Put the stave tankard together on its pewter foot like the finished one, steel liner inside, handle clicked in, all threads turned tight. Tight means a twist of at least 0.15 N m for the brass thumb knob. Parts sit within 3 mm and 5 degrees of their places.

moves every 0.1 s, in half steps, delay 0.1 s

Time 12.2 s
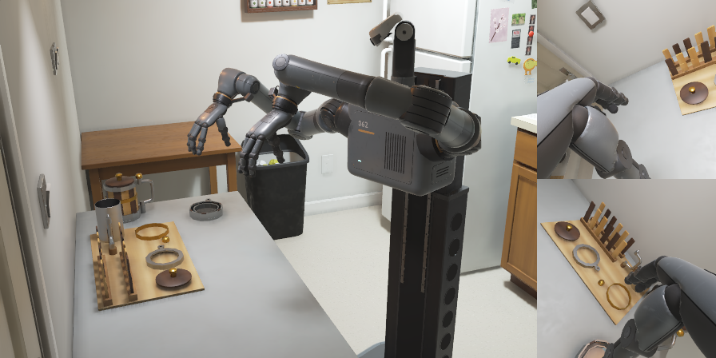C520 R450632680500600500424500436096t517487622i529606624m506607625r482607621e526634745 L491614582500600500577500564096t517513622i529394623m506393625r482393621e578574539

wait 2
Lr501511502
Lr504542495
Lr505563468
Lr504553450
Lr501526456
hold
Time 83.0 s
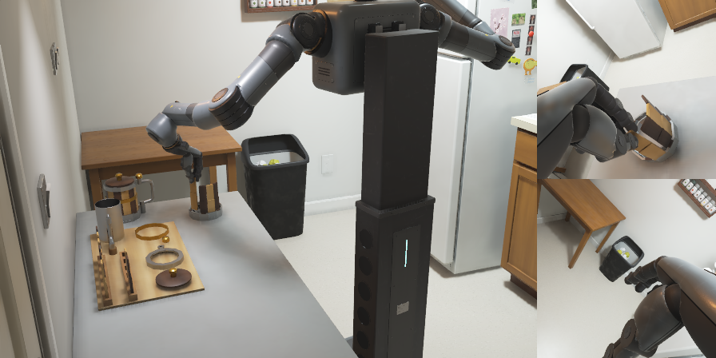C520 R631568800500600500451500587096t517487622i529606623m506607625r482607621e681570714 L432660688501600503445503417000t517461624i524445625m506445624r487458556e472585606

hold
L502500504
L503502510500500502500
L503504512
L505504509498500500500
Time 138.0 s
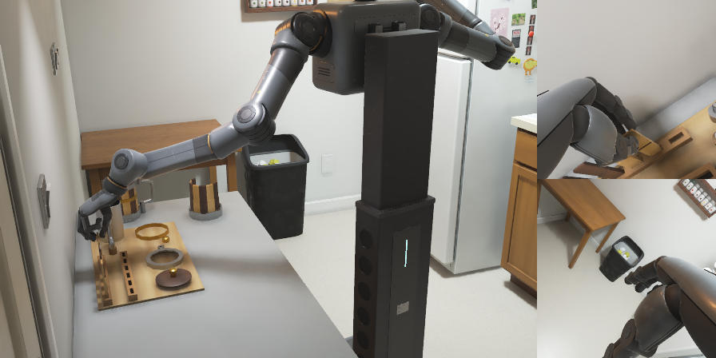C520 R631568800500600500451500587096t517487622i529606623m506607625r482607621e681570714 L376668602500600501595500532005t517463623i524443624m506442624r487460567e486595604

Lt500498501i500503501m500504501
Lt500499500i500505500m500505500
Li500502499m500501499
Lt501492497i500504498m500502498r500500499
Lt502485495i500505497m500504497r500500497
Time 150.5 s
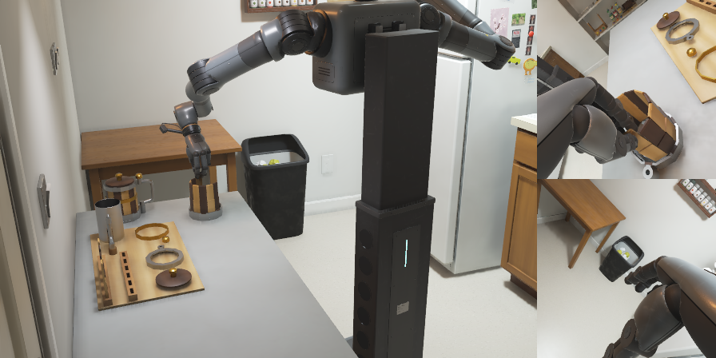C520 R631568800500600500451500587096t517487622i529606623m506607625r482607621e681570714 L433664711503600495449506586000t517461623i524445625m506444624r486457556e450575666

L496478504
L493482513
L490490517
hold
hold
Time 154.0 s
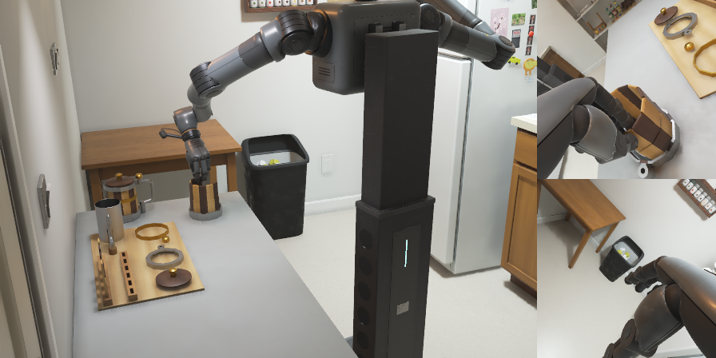C520 R631568800500600500451500587096t517487622i529606623m506607625r482607621e681570714 L433669710504600496449506586002t517463623i524445625m506444624r486457556e452577668

Lt500501500i500498500m500498500
L500502500t500502500i500498500m500497500
Lt500506500i501493500m500495500r500501502
Lt500508500i501491500m500493500r500501505
Li501493500r500503507
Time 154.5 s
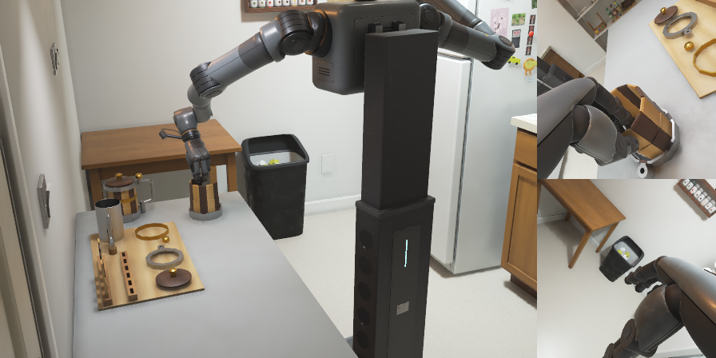C520 R631568800500600500451500587096t517487622i529606623m506607625r482607621e681570714 L433669710504600495449506586011t517467623i525440625m506439624r487458557e452578668

Lr500502507
Lr500501505
Lr500500503
Lr500500502
hold
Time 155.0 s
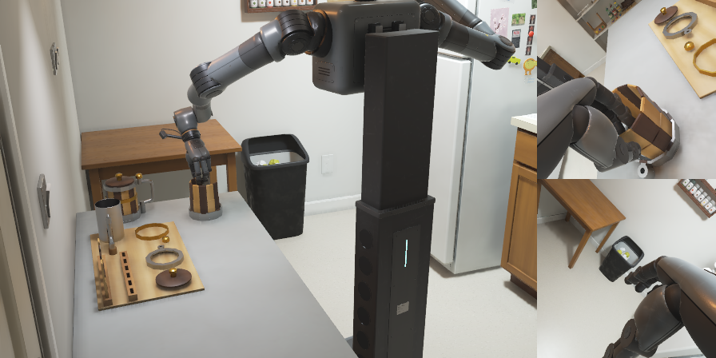C520 R631568800500600500451500587096t517487622i529606623m506607625r482607621e681570714 L433669710504600495449506586021t517472623i525434625m506435624r487460566e452577668

hold
hold
L500496500
L500478500
L500456496500502500500
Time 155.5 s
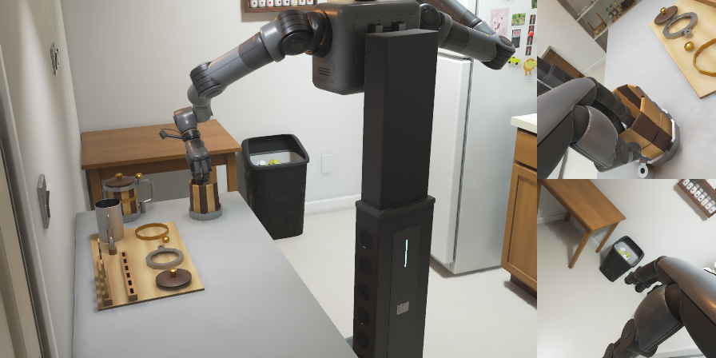C520 R631568800500600500451500587096t517487622i529606623m506607625r482607621e681570714 L433667711504600495449506586021t517472623i525434625m506435624r487460566e451577667

L500440478498512502500
L499436454498524504500
L498452426499538506500
L497474406499550506500
L497490398499554506500e487444421
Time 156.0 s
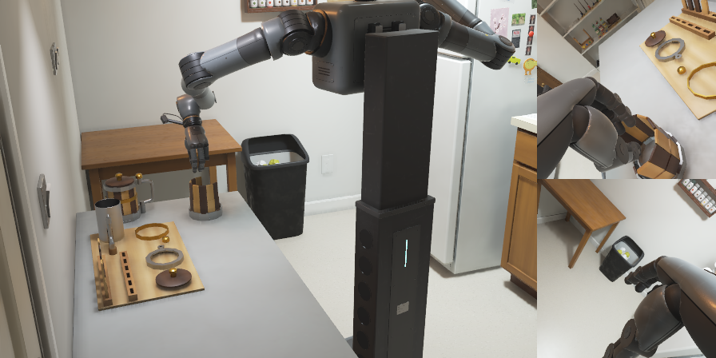C520 R631568800500600500451500587096t517487622i529606623m506607625r482607621e681570714 L432654695497600495475504597021t517472623i525434625m506435624r487460566e445564648

L497498398499554508500
L497500398499554508500
L499500398501554508500
L496498396503554510500
L494498394503554510500
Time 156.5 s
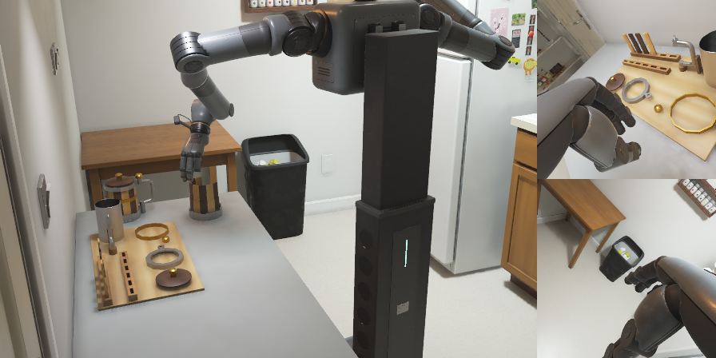C520 R631568800500600500451500587096t517487622i529606623m506607625r482607621e681570714 L430654667486599500527504596021t517472623i525434625m506435624r487460566e446547627

L486500393503552508500e521418453
L478500392505550508500e524416463
L468498393509546509500
L459500390509544509500
L449500389509540507500
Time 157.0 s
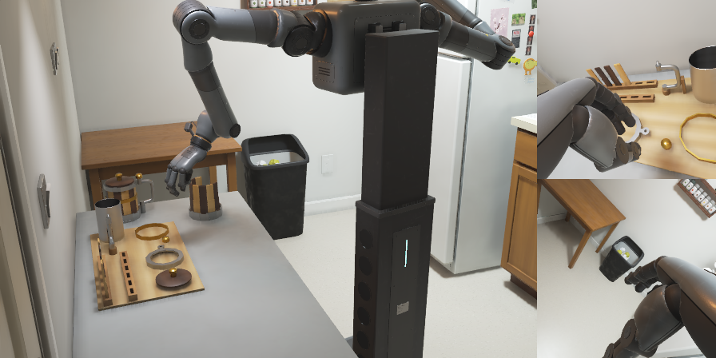C520 R631568800500600500451500587096t517487622i529606623m506607625r482607621e681570714 L423653638481597513567504574021t517472623i525434625m506435624r487460566e453527616

L441498390509538507500
L433498391511534507500
L430500393511530505500
L426500398511526505500
L422500400511524505500
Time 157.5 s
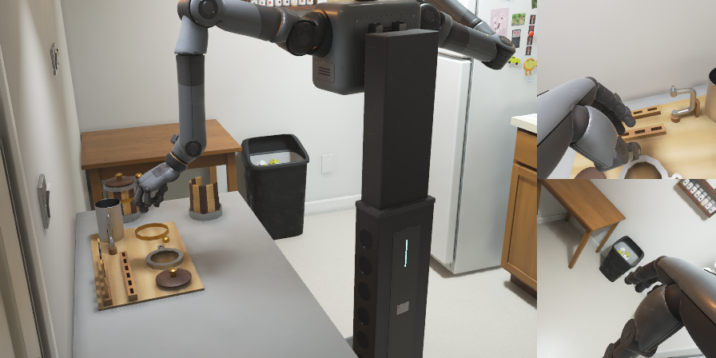C520 R631568800500600500451500587096t517487622i529606623m506607625r482607621e681570714 L407653611481595526585503553021t517472623i525434625m506435624r487460566e455526613

L420502400510524503500
L423506402510522503500
L430514413508518503500
L442524430506516501500
L461532456504510502500
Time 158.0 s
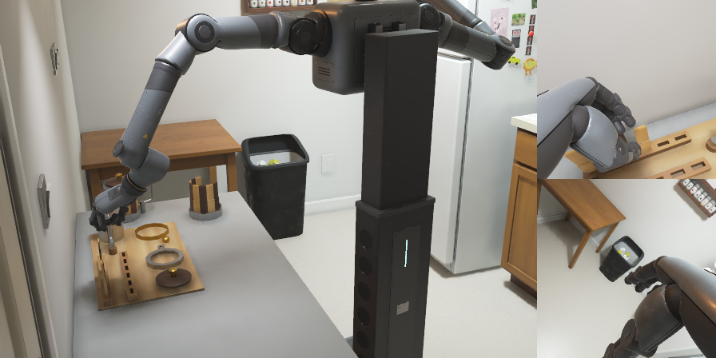C520 R631568800500600500451500587096t517487622i529606623m506607625r482607621e681570714 L385656584486591538595501533021t517472623i525434625m506435624r487460566e453548611

L482532480502504502500
L494520497
L498506502
hold
hold
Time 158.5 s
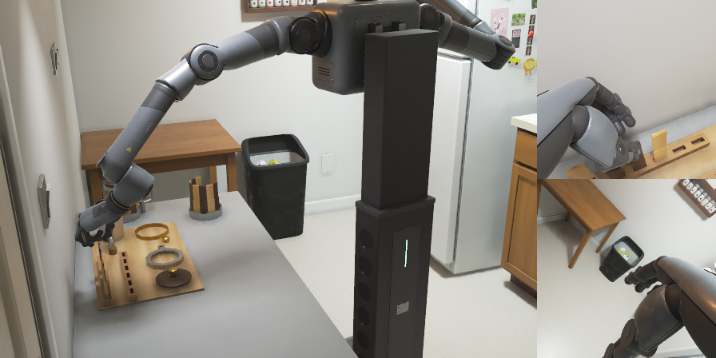C520 R631568800500600500451500587096t517487622i529606623m506607625r482607621e681570714 L383661581486591540595501531021t517472623i525434625m506435624r487460566e455557611

hold
hold
L500516500
L502532500502500500500t500498500i500504499m500502500
L502536500i500502500m500501500
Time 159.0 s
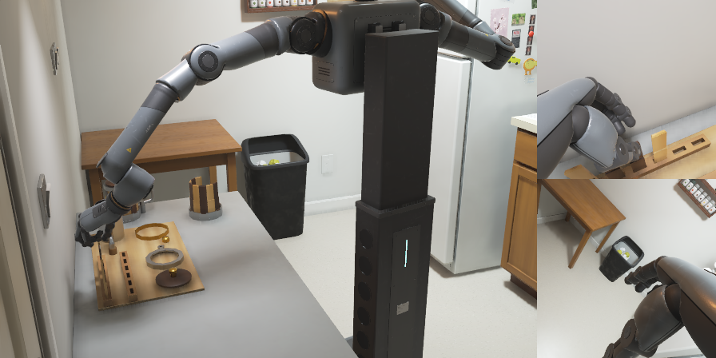C520 R631568800500600500451500587096t517487622i529606623m506607625r482607621e681570714 L383663581486591540595501531021t517472623i525434625m506435624r487460566e456562611

L500528500t501494499i500504499m500503499r500500499
L500516500t500498500i500502500m500503500r500500501
L500506500t500496499i500502499m500502499r500500499
Lt500501501i500500501m500500501r500500501
Lt500499500i500501500m500501500r500499500
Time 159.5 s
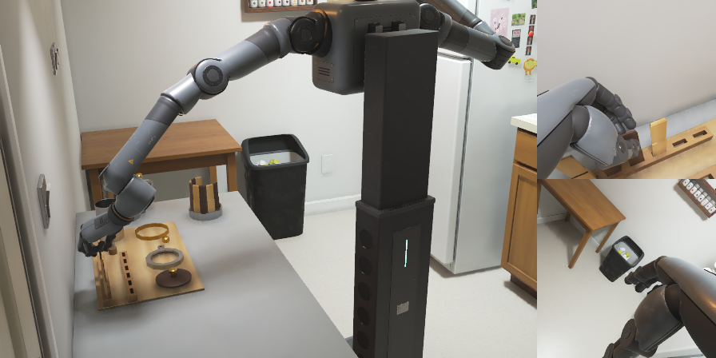C520 R631568800500600500451500587096t517487622i529606623m506607625r482607621e681570714 L383668581486590540595501531012t517467623i525439624m506438624r487460566e458567611

Lt501495499i500503500m500503500r500499498
Lt500497500i500504500m500504500r500500501
Li500504500m500504500r500500501
Lt499499501i500504500m500504500
Lt500498501i500505500m500504500
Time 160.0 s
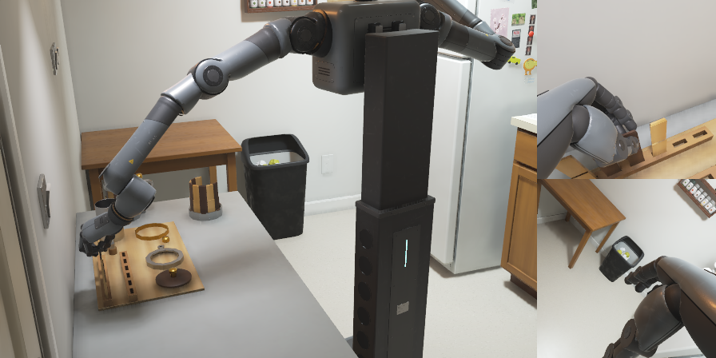C520 R631568800500600500451500587096t517487622i529606623m506607625r482607621e681570714 L383668581486590540595501531005t517465623i524443625m506443624r487459567e458567611

Lt500497500i500505500m500504500
Lt500501500i500505500m500504500
Lt500495498i500502499m500501499r500500499
L500500500t501489496i500504498m500503498r500500497
Lt502482494i500505497m500504497
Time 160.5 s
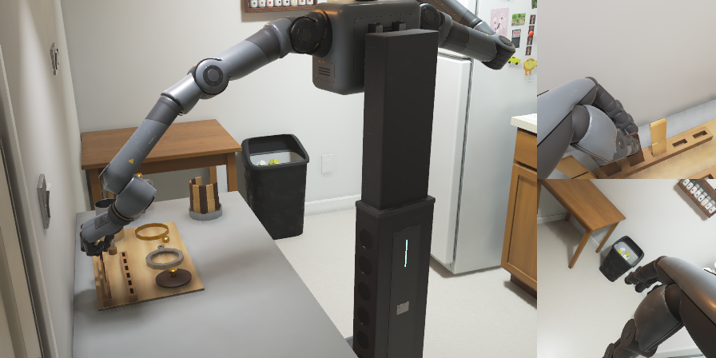C520 R631568800500600500451500587096t517487622i529606623m506607625r482607621e681570714 L383668581486590540595501531002t516464623i524446625m506445624r487459566e458567611

Li499507497m500506497r500500497
Lr500500497
Li499508497r500500497
Lr500500497
Lr500500497
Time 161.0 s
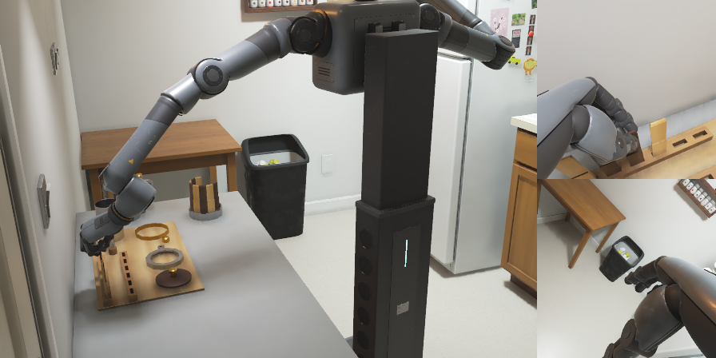C520 R631568800500600500451500587096t517487622i529606623m506607625r482607621e681570714 L383668581486590540595501531000t517462623i524446625m506445624r487459561e458567611

hold
Lr500499497
hold
hold
L500482500r500499499
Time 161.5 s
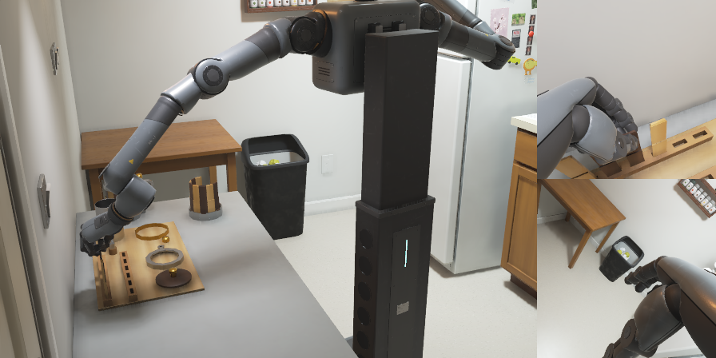C520 R631568800500600500451500587096t517487622i529606623m506607625r482607621e681570714 L383668581486590540595501531000t517462623i524446625m506445624r487458558e458567611

L500460500
L500438500
L502424502
L500414502
L502412500
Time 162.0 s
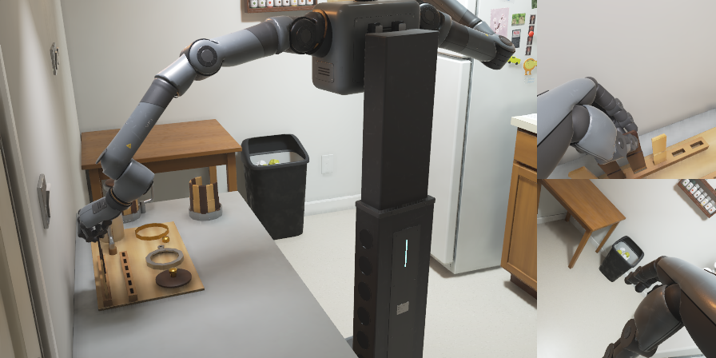C520 R631568800500600500451500587096t517487622i529606623m506607625r482607621e681570714 L383651581485590540595501531000t517462623i524445625m506445624r486458557e453547611

L504412500
L508414503
L525428509
L540442514
L540460512
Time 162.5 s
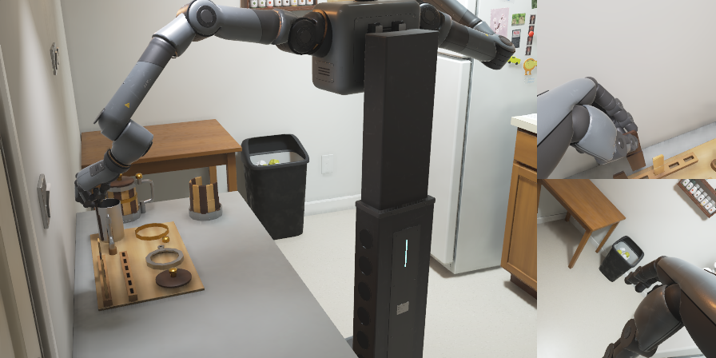C520 R631568800500600500451500587096t517487622i529606623m506607625r482607621e681570714 L388630583486591540595501531000t517462623i524445625m506445624r486458557e456524613

L531474509
L517488504
hold
hold
hold
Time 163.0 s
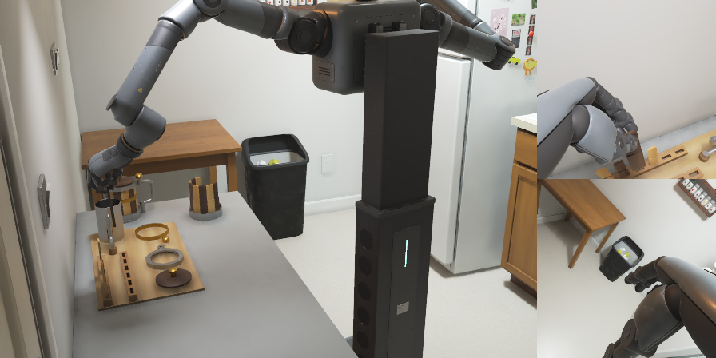C520 R631568800500600500451500587096t517487622i529606623m506607625r482607621e681570714 L392626584486590540595501531000t517462623i524445625m506445624r486458557e457519613

L515508504502498496500
L534516512503496490500
L559526522506490483500
L580536533512484479500
L596544546513480474500
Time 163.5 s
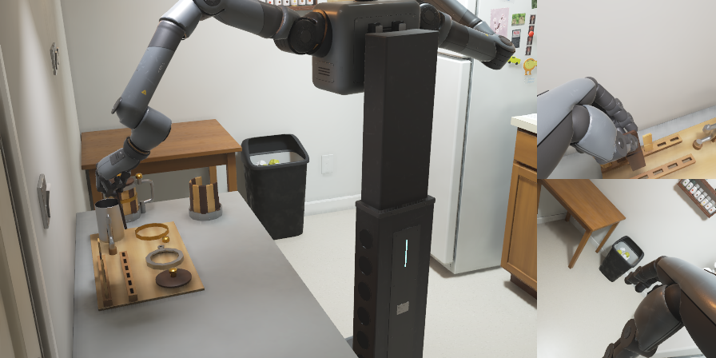C520 R631568800500600500451500587096t517487622i529606623m506607625r482607621e681570714 L402631588492590543593491536000t517462623i524445625m506445624r486458557e458517614

L603544555515476472500e512480499
L604542565517472470500
L601538573519468470500
L598536580519462470500
L592536586517454468500
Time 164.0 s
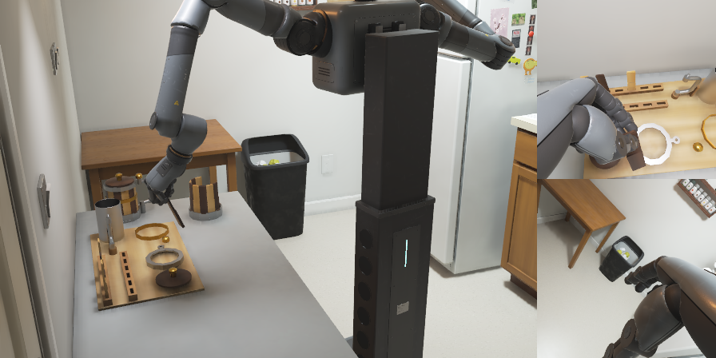C520 R631568800500600500451500587096t517487622i529606623m506607625r482607621e681570714 L430643605502583556573461555000t517462623i524445625m506445624r486458557e460512614

L581534590517450468500
L570534589517446468500
L558534588514444466500
L546532587512444466500
L538530590510446465500t502487496i499509497m500507497
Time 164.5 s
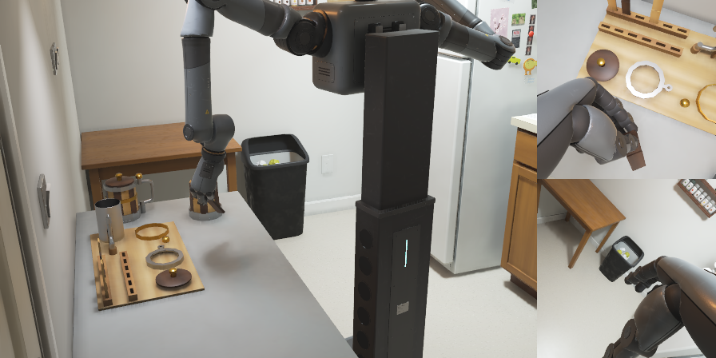C520 R631568800500600500451500587096t517487622i529606623m506607625r482607621e681570714 L449652630494574567523435573000t517462623i524445625m506445624r486458557e459515614

L537532596508448461500
L536530607507452457500
L535524619505458453500
L536516625501468452500
L536508627499480452500e471554525
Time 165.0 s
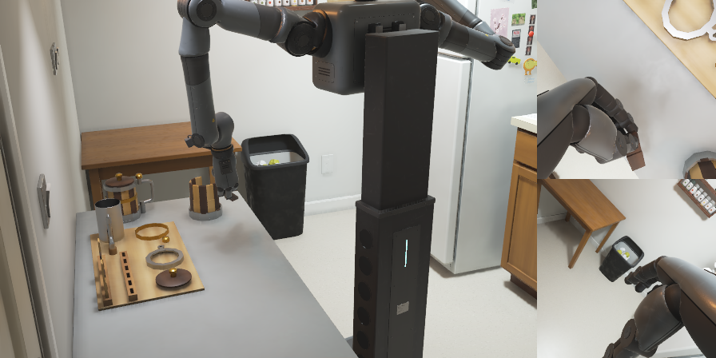C520 R631568800500600500451500587096t517487622i529606623m506607625r482607621e681570714 L460659659492573568463435566000t517462623i524446625m506446624r486458557e453527616

L540496622493492455500e468552540
L542484620487504457500e467550550
L538476604480516466500e470550558
L532468587475528477500
L516466567469538491500
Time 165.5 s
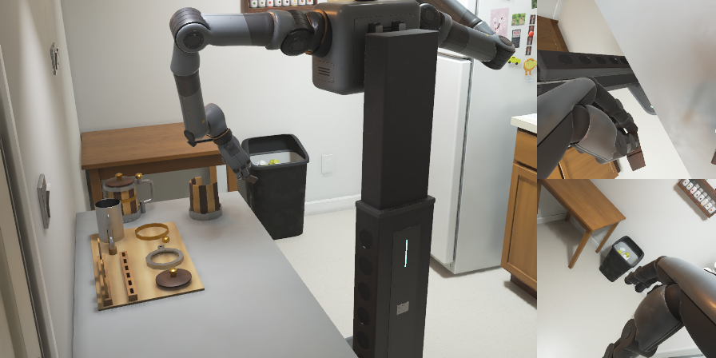C520 R631568800500600500451500587096t517487622i529606623m506607625r482607621e681570714 L472656690522579557444462573000t517462623i524446625m506446624r486458557e445541630

L498466551464544506500
L474466537462544522500
L453466531462542535500
L439464529467538544500
L429460530472532551500
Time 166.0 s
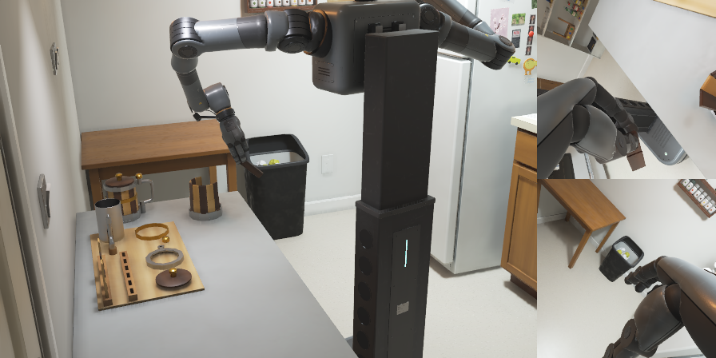C520 R631568800500600500451500587096t517487622i529606623m506607625r482607621e681570714 L464646702518597515484488598000t517462623i524446625m506446624r486458557e442544653

L422452537476528559500
L420448541481524563500
L430448540486516558500
L444452537491512549500
L461464527496508537500e508486535
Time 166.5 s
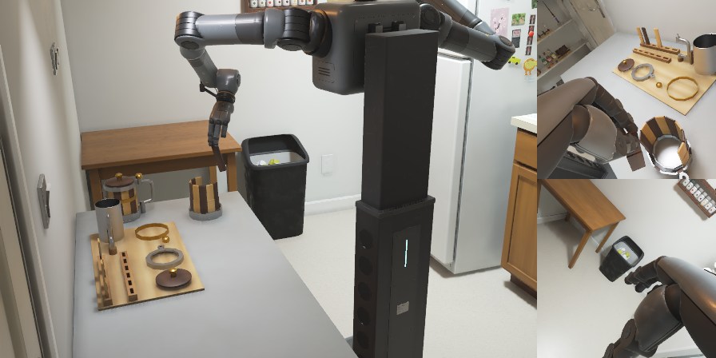C520 R631568800500600500451500587096t517487622i529606623m506607625r482607621e681570714 L445633712471596501504501600000t517462623i524446625m506446624r486458557e444540670

L476476515499506524500e507488525
L487488506499502512500
hold
hold
hold
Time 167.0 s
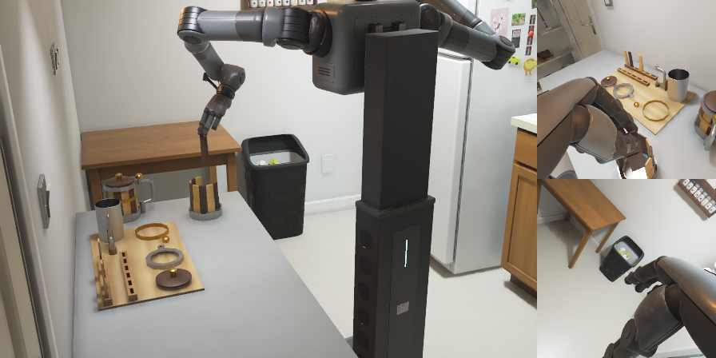C520 R631568800500600500451500587096t517487622i529606623m506607625r482607621e681570714 L440628715457590500507503600000t517462623i524446625m506446624r486458557e444539673

L500524500
L500550500
L498574500
L498592502
L498598502
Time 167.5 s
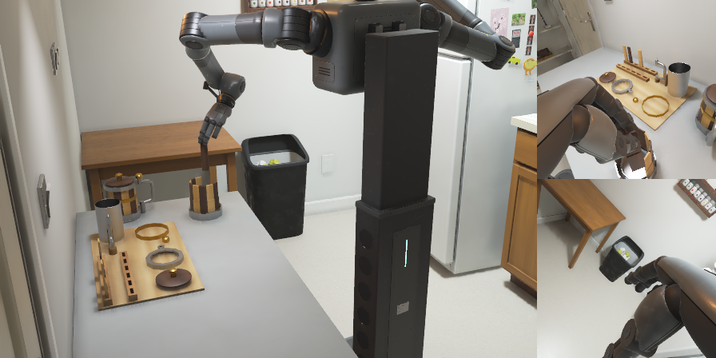C520 R631568800500600500451500587096t517487622i529606623m506607625r482607621e681570714 L439643715457590500507504600000t517462623i524446625m506446624r486458557e446548678

L498592500
L500572500
L502548500
L502524498
hold
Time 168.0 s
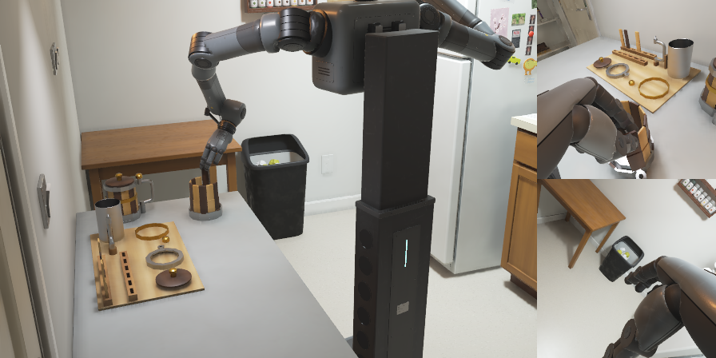C520 R631568800500600500451500587096t517487622i529606623m506607625r482607621e681570714 L439660715457590500507503600000t517462623i524446625m506446624r486458557e450559683

hold
hold
hold
hold
L500500498
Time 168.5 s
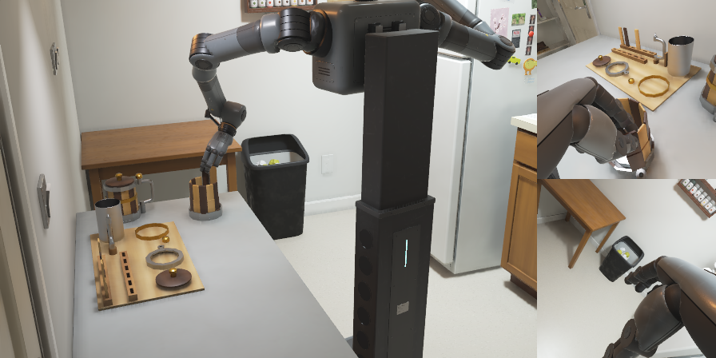C520 R631568800500600500451500587096t517487622i529606623m506607625r482607621e681570714 L439661715457590500507503600000t517462623i524446625m506446624r486458557e450559682

L501502494500498500500
L503502490500496500500
L503502490500496500500
L501504490
L499508492
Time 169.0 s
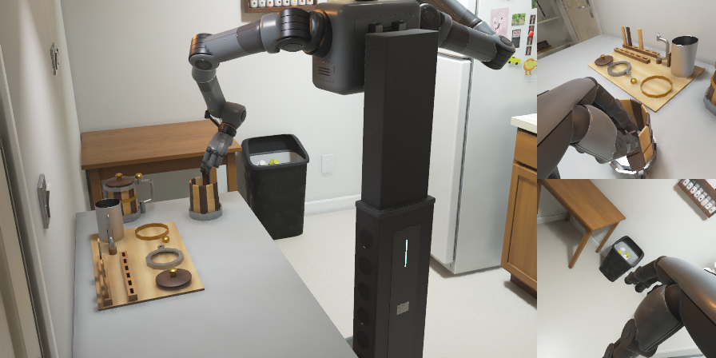C520 R631568800500600500451500587096t517487622i529606623m506607625r482607621e681570714 L440661713457590499505503600000t517462623i524446625m506446624r486458557e450559681

L499510494
L500510498
L500508500
L500506502
L500504502
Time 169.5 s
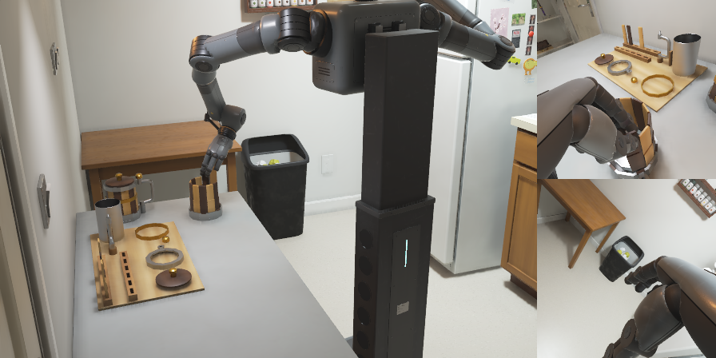C520 R631568800500600500451500587096t517487622i529606623m506607625r482607621e681570714 L439664712457590499505503600000t517462623i524446625m506446624r486458557e450561682

L500506500
L500508498
L500510498
L500510500
L500510500
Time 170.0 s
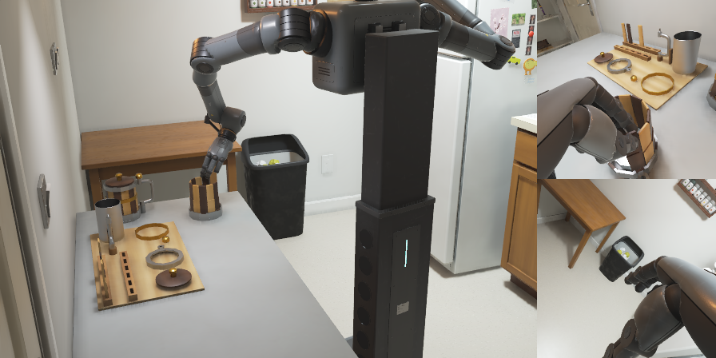C520 R631568800500600500451500587096t517487622i529606623m506607625r482607621e681570714 L439666712457590499505503600000t517462623i524446625m506446624r486458557e451562682

L500510500
L498512500
L498510498
L500506498
hold
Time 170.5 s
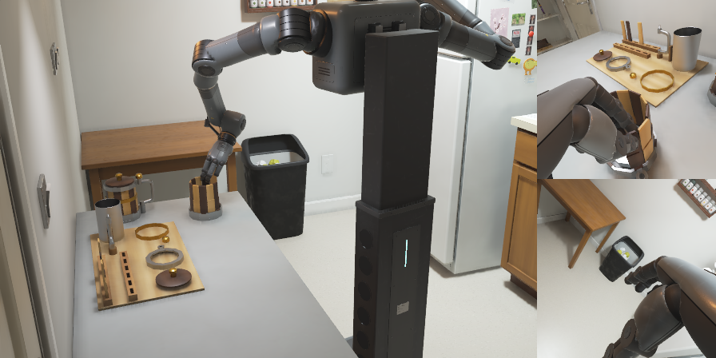C520 R631568800500600500451500587096t517487622i529606623m506607625r482607621e681570714 L439668712457590499505503600000t517462623i524446625m506446624r486458557e452564683

hold
Li499509496m500506497
Lt501494498i500504498m500503498
Lt500501500i500499500m500499500
hold
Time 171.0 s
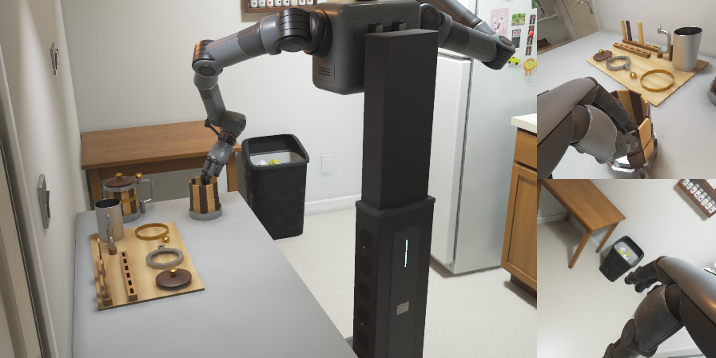C520 R631568800500600500451500587096t517487622i529606623m506607625r482607621e681570714 L439668712457590499505503600002t517463623i524445625m506445624r486458557e452564683

Lt500502500i500498500m500498500
L500500500t500502500i500498500m500498500
Lt500503500i500497500m500497500
Lt500508500i501490500m500491500r500501504
Lt500506500i501491500r500502506
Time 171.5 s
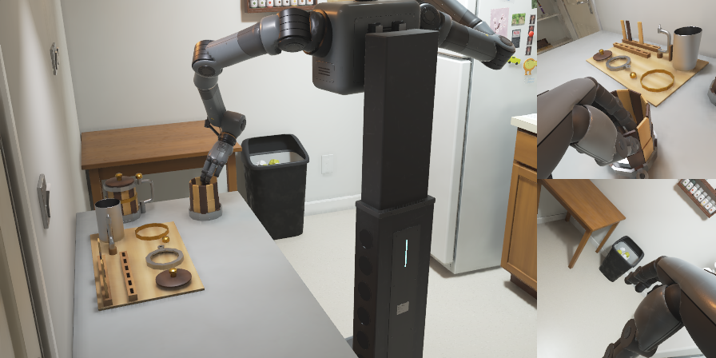C520 R631568800500600500451500587096t517487622i529606623m506607625r482607621e681570714 L439669712457590499505503600008t517466624i524442625m506442624r486458557e452564683

Lr500502507
Li500498500r500501505
Lr500500504
hold
hold
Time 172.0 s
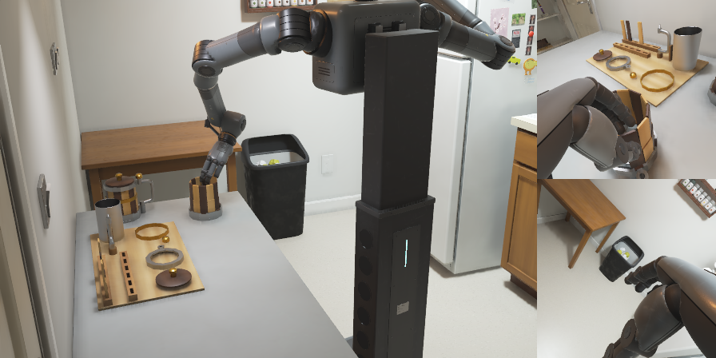C520 R631568800500600500451500587096t517487622i529606623m506607625r482607621e681570714 L439668712457590499505503600021t517472624i525434625m506435624r487460566e452564683

hold
hold
hold
L500486500
L500466500
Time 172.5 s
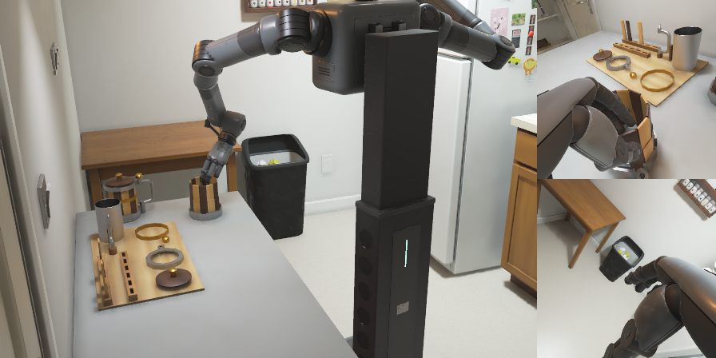C520 R631568800500600500451500587096t517487622i529606623m506607625r482607621e681570714 L439667712457590499505503600021t517472624i525434625m506435624r487460566e451563682

L482456482500502496500
L455458457499504490500
L430470431498506484500
L416484417498508480500
L410492412498508478500
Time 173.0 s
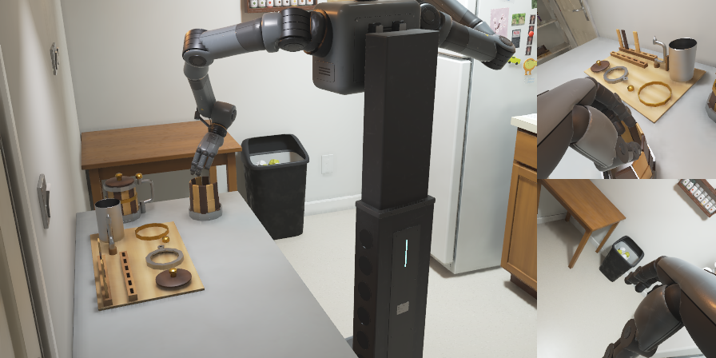C520 R631568800500600500451500587096t517487622i529606623m506607625r482607621e681570714 L426658699467594500510503599021t517472624i525434625m506435624r487460566e444552667

L410496412497508476500
L411496409497510476500
L415496409498512478500
L421496404498516478500
L426496400496520478500
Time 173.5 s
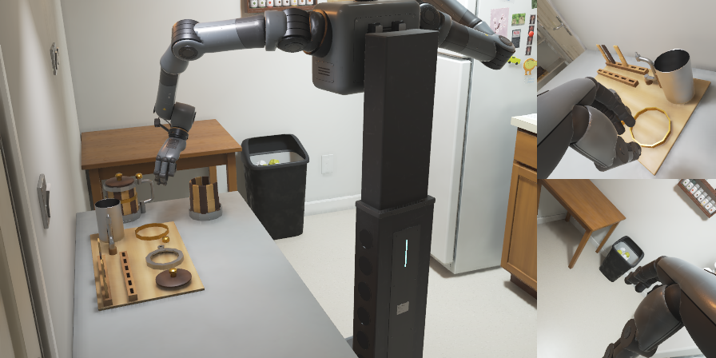C520 R631568800500600500451500587096t517487622i529606623m506607625r482607621e681570714 L405658677486599500519503598021t517472624i525434625m506435624r487459566e442545649

L432496397496524478500
L438498394494528479500
L448498393492534479500
L458498394492538479500
L468496393490540481500e509484469
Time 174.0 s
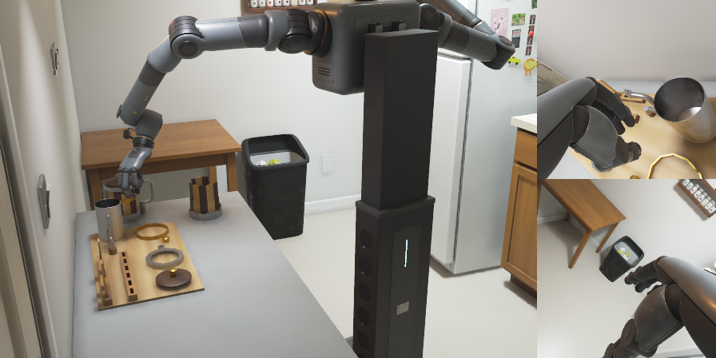C520 R631568800500600500451500587096t517487622i529606623m506607625r482607621e681570714 L387657644509599493549502587021t517472624i525434625m506435624r487459566e443543637

L476496392490542483500
L482498393488544485500
L486498393486546485500
L486498395486546485500
L486500395485544488500
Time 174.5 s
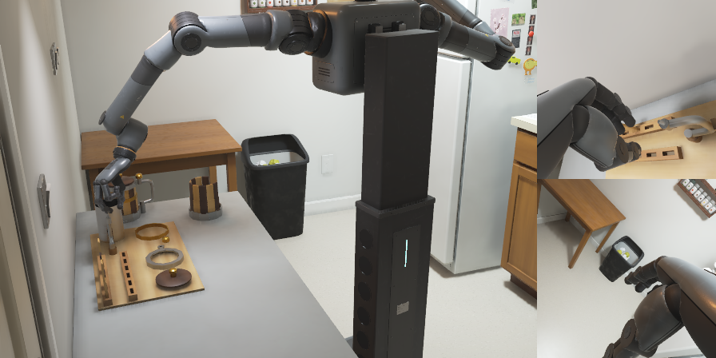C520 R631568800500600500451500587096t517487622i529606623m506607625r482607621e681570714 L382656617517596478578501563021t517472624i525434625m506435624r487459566e446540628

L487506403485542490500
L489512417487536491500
L493518438489526495500
L496526462494516499500
L498522482498508500500
